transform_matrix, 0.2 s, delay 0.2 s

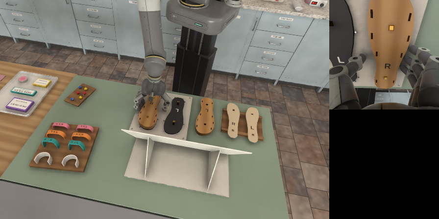R 429 34 38, 2 -1 -100, 39 -92 2, 99, tips 0 -59 175, 30 70 178, 0 63 178, -30 59 178. Base. Camera 1043 448 847, -58 -33 -75, -54 84 6
matrix: 0.920 0.391 0.018 0.429 0.391 -0.920 -0.013 0.034 0.011 0.019 -1.000 0.038; gripper: 0.099; thumb: 0.000 -0.059 0.175; index: 0.030 0.070 0.178; middle: 0.000 0.063 0.178; ring: -0.030 0.059 0.178
base: 0.000 0.000 0.000

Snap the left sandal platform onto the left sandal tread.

matrix: 0.920 0.390 0.018 0.420 0.391 -0.920 -0.013 0.048 0.011 0.019 -1.000 0.071; gripper: 0.091; thumb: 0.000 -0.058 0.176; index: 0.030 0.060 0.178; middle: 0.000 0.056 0.178; ring: -0.030 0.056 0.178
